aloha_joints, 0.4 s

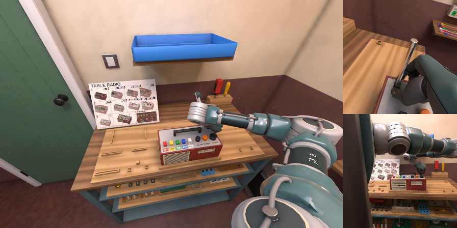R joints 49 79 -59 117 42 -110 158, 435 -461 155, 37 -20 -91, -46 -89 0, 6, tips 17 31 124, 17 60 126, 7 45 63, -10 43 56, -22 41 51. Torso joints 724. Base. Head -31 40. Camera 128 -49 635, 66 -39 -64, -51 -86 0
[0.861, 1.378, -1.033, 2.050, 0.738, -1.914, 2.756, 0.07, 0.017, 0.031, 0.124, 0.017, 0.060, 0.126, 0.007, 0.045, 0.063, -0.010, 0.043, 0.056, -0.022, 0.041, 0.051, 0.724, 0.000, 0.000, 0.000, -0.532, 0.694]

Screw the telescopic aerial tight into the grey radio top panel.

[0.745, 1.745, -1.096, 2.170, 0.654, -1.112, 2.272, 0.17, 0.016, 0.025, 0.124, 0.016, 0.067, 0.126, 0.007, 0.045, 0.068, -0.010, 0.040, 0.061, -0.022, 0.040, 0.055, 0.724, 0.000, 0.000, 0.000, -0.532, 0.694]
